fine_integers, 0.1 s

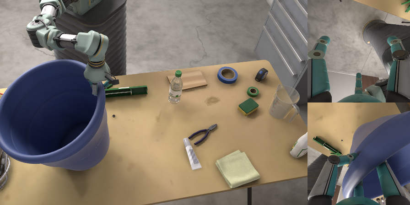R 516 -510 401, -2 -2 -100, -56 -82 3, 0, tips 0 -12 144, 5 3 142, -5 3 142. L 337 217 485, 0 0 -100, 0 -100 0, 142, tips 0 82 147, 71 -41 147, -71 -41 147. Camera 1116 -1144 1421, -30 55 -78, 83 55 6
51637,-50959,40062,29789,-9221,-197,0,0,-1188,14431,488,339,14183,-496,311,14221,33706,21692,48470,-31398,-22,42,14210,0,8200,14657,7110,-4105,14652,-7110,-4104,14653

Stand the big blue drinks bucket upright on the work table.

51938,-50326,39789,29208,-9042,-472,2376,0,1219,12832,-1983,-1131,11937,2083,-1213,11920,33691,21726,48461,-31397,-21,42,14210,0,8202,14656,7110,-4105,14652,-7110,-4104,14652
